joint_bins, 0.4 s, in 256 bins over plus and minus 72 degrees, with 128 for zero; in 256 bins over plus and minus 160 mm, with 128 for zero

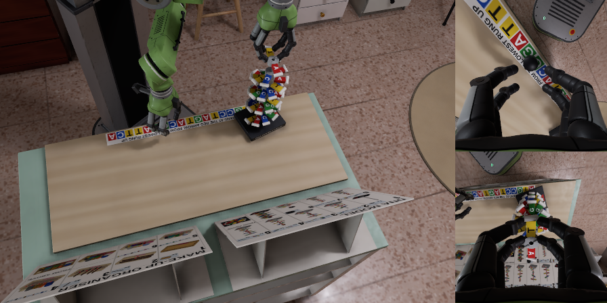R joints -37 18 57 39 112 150 96, 514 96 300, 7 -7 -100, 55 83 -2, 17, tips 18 -16 146, 18 17 145, -18 18 146, -18 -18 146. L joints -52 0 41 48 145 108 128, 354 -153 61, 0 0 -100, -34 94 0, 42, tips 18 29 146, 18 -29 146, -18 -29 147, -18 29 147. Torso joints 837. Base. Camera 907 -552 1063, -30 40 -87, 73 69 6

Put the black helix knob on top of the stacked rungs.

128 127 126 131 130 126 130 4 128 128 128 128 128 128 128 128 128 128 128 128 128 128 128 128 128 128 128 85 128 128 128 128 128 128 128 128 128 128 128 128 128 128 128 128
